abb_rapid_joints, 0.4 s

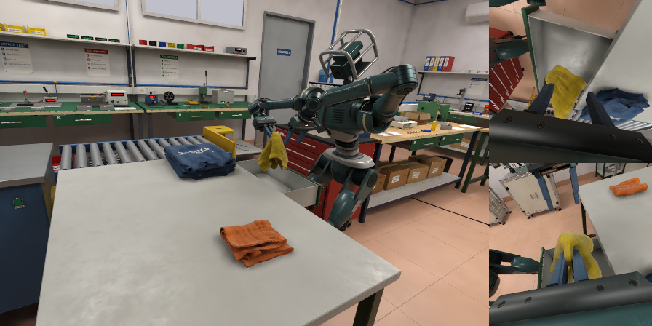R joints 70 57 -73 113 -59 50 -50, 418 -72 974, 0 84 -54, 100 0 0, 11. L joints 130 38 -130 111 -44 47 136, 421 86 991, 0 -46 -89, 100 0 0, 62. Torso joints 346. Base. Camera 1205 970 1274, -49 -81 -33, -86 50 6
T_ROB_R: MoveAbsJ [70.3,57.0,-72.7,113.0,-59.3,50.4,-49.5], vmax, fine, tool0;
T_ROB_R: g_MoveTo 11.1;
T_ROB_L: MoveAbsJ [130.4,38.4,-130.3,111.2,-44.1,47.1,136.1], vmax, fine, tool0;
T_ROB_L: g_MoveTo 61.6;
Set_torso [346.1];
Set_base [0.0,0.0,0.0];

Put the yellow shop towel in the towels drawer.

T_ROB_R: MoveAbsJ [70.2,56.9,-72.6,112.9,-59.1,50.7,-49.8], vmax, fine, tool0;
T_ROB_R: g_MoveTo 6.0;
T_ROB_L: MoveAbsJ [123.0,47.5,-126.8,112.9,-46.8,45.1,131.2], vmax, fine, tool0;
Set_base [-0.1,0.1,0.0];
